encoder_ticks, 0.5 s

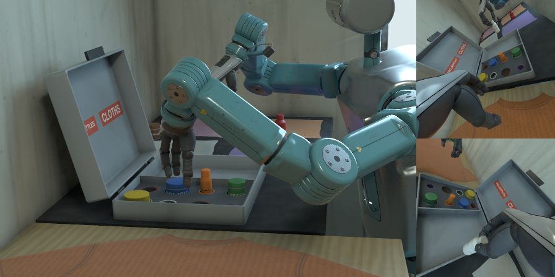R joints 100 43 -47 124 77 -102 46, 502 -153 178, -1 0 -100, 91 43 -1, 14, tips 16 30 125, 21 59 126, 4 59 125. L joints 93 45 -34 72 92 -104 -43, 604 316 153, 0 0 -100, -34 94 0, 60, tips 15 -9 124, 21 -83 126, 4 -84 126. Torso joints 128. Base. Camera 571 1521 540, -2 -97 -25, -100 3 -3
3187,2539,1519,3460,2921,892,2575,14,16,30,125,21,59,126,4,59,125,3108,2557,1666,2873,3098,862,1555,60,15,-9,124,21,-83,126,4,-84,126,128,0,0,2048

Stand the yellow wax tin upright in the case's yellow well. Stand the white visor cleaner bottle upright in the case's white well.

3260,2346,1394,3283,2833,943,2582,0,17,43,121,21,49,123,4,56,124,3108,2557,1666,2873,3099,862,1555,60,15,-9,124,21,-84,126,4,-84,126,128,0,0,2048
